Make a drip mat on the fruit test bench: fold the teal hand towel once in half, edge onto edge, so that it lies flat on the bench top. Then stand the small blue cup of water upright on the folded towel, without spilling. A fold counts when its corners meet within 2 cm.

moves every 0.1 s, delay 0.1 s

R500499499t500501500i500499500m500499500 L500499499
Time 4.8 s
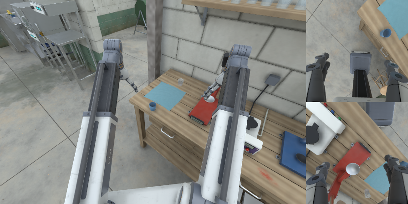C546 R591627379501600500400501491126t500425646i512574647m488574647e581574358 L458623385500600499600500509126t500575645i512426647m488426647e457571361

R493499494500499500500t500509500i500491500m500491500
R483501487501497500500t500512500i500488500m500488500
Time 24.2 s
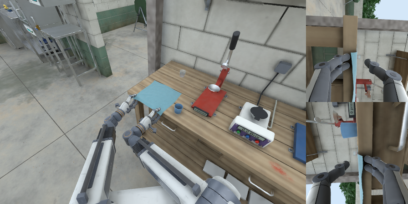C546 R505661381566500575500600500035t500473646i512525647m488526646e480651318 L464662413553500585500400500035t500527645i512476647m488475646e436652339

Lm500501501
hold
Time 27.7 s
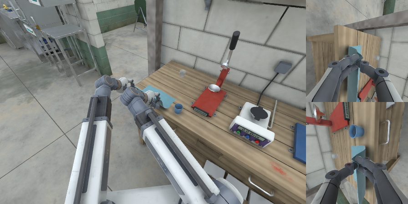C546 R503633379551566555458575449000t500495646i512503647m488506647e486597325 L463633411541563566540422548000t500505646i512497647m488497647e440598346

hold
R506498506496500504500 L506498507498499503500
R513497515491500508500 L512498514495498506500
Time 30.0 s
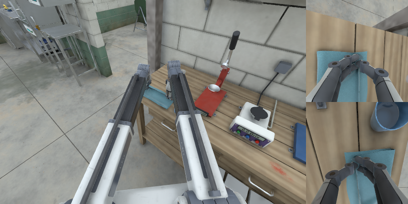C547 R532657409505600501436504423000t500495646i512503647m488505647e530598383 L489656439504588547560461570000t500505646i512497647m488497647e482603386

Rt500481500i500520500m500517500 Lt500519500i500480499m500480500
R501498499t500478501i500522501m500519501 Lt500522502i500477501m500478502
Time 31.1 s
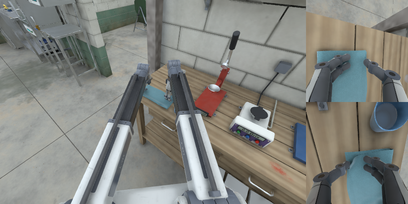C547 R532656409505600501436504423031t500475645i512523646m488523647e530597383 L489656439504588547560460570031t500524645i512477646m488477647e481603385

R502482499t500483500i500518500m500518500 L500482500t500510500i500490500m500490500
R503474492500500501500t500476500i500525500m500525500 L492474495
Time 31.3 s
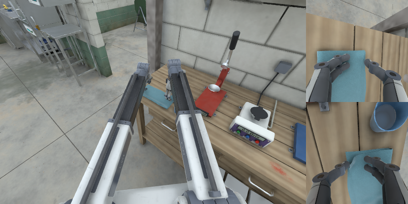C547 R532654409505600501436504423038t500471645i512527646m488527647e530597383 L489653439504588547560460570038t500528646i512474646m488473647e481602385

R505471483i500519500m500519500 L482469489
R508471472500500502500 L470467482
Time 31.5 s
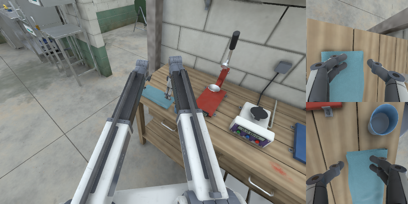C547 R533647406504600501436503423074t500454646i512545647m488545647e532590380 L486646437504588547560460570049t500534646i512467646m488468647e478595384

R511475464500500502500 L460470477
R512482459500500502500 L453475474
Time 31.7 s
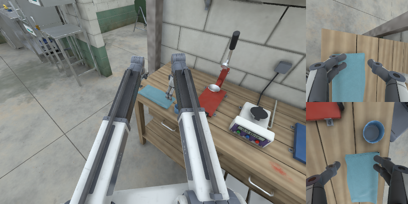C547 R535643401503600501436502423080t500451645i512548647m488548647e533587377 L480641434504588547560460570050t500534646i512467646m488467647e475592382

R513488458500500502500 L453479474
R511496464499500502500 L460483478
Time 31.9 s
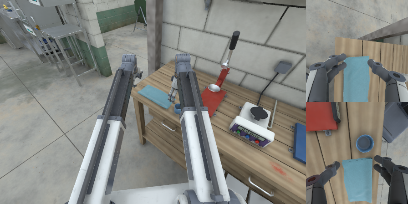C547 R537640392501600501436502423081t500450645i512549647m488549647e536585369 L470637429504588547560460570050t500534646i512467646m488467647e467588376

R508502473499500502500 L471487483
R504503485 L484493490
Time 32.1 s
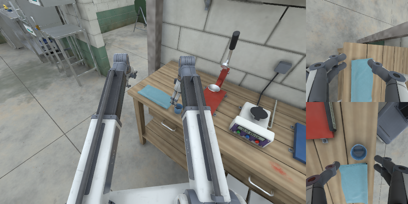C546 R535638385500600501436501423081t500450645i512549647m488549647e535583362 L458632424504588547559460570050t500534645i512467646m488467647e455584372

hold
hold
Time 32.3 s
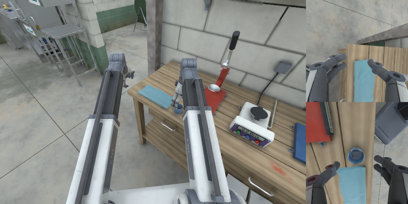C546 R536639383499600501436500423081t500450645i512549647m488549647e536584358 L455631423504588547559460570050t500534645i512467646m488467647e452583370

L500499500
hold
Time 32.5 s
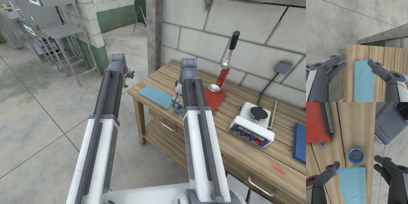C547 R540640383499600501436500423081t500450645i512549647m488549647e540585358 L460633423504588547560460570050t500534645i512467646m488467647e456584369

hold
R502512499t500507500i500495500m500495500
R503526498
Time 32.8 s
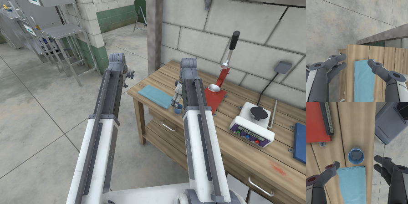C547 R540640383499600500436500423081t500450645i512549647m488549647e540585358 L459633423504588547560460570050t500534645i512467646m488467647e456584370

R503531498i500495500
R501528498t500502500i500495500m500495500
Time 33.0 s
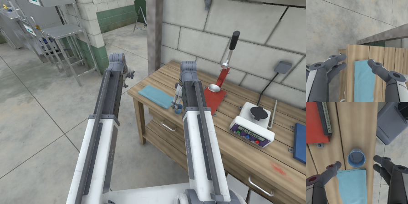C546 R537646383499600500436500423072t500456645i512545647m488545647e537591358 L455631423504588547559460570050t500534645i512467646m488467647e452583370

R501520499t500504500i500495500m500495500
R500512499t500504500i500495500m500495500
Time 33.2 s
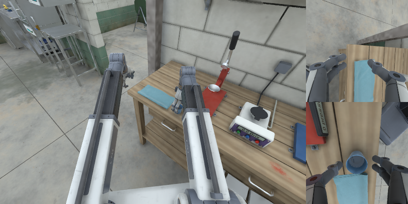C547 R541652383499600500436500423070t500457645i512543647m488544647e541595358 L460633423504588547560460570050t500534645i512467646m488467647e456584370

R500505499t500505500i500495500m500495500
Rt500505500i500495500m500495500
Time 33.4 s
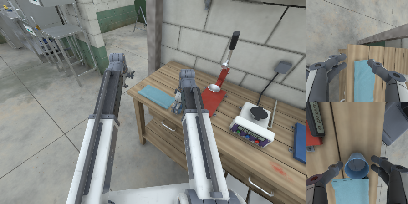C547 R541656382499600500436500423063t500460645i512540647m488540647e541598358 L460633423504588547560460570050t500534645i512467646m488467647e456584370

Rt500505500i500495500m500495500
Rt500505500i500495500m500495500
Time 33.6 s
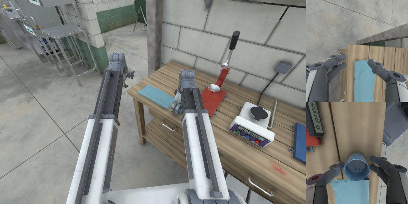C547 R541656383499600500436500423059t500462645i512538647m488538647e541598358 L460633423504588547560460570050t500534645i512467646m488467647e456584370

Rt500505500i500495500m500495500
Rt500505500i500495500m500495500
